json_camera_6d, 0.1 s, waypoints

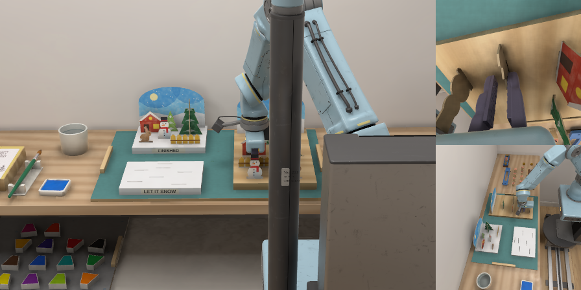R 91 36 1810, 2 91 42, 1 -42 91, 15. Camera 846, -2 -91 -42
{"arm": {"position": [0.091, 0.036, 1.810], "rotation": [-1.000, 0.016, 0.021, 0.012, -0.422, 0.907], "gripper": 0.015}}

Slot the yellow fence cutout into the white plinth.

{"arm": {"position": [0.091, 0.038, 1.811], "rotation": [-1.000, 0.016, 0.021, 0.012, -0.423, 0.906], "gripper": 0.015}}
